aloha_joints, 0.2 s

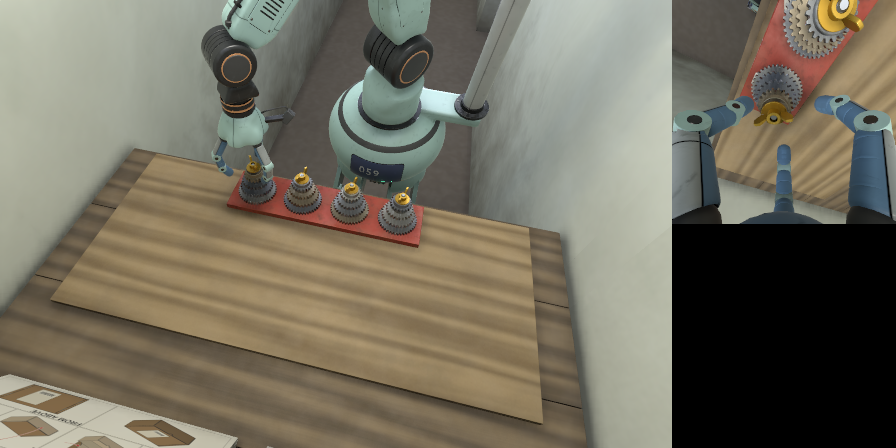R joints 42 8 123 10 43 -48, 270 -250 121, 0 0 -100, 100 0 0, 74, tips 0 -45 147, 40 23 147, -39 22 147. Torso joints 209. Base. Camera 810 50 730, -58 -12 -81, -24 97 3
[0.727, 0.134, 2.138, 0.172, 0.742, -0.846, 0.52, 0.000, -0.045, 0.147, 0.040, 0.023, 0.147, -0.039, 0.022, 0.147, 0.209, 0.000, 0.000, 0.000]

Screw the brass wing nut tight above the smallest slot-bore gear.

[0.693, 0.134, 2.124, 0.164, 0.752, -0.806, 0.52, 0.000, -0.045, 0.146, 0.040, 0.023, 0.147, -0.039, 0.022, 0.147, 0.209, 0.000, 0.000, 0.000]
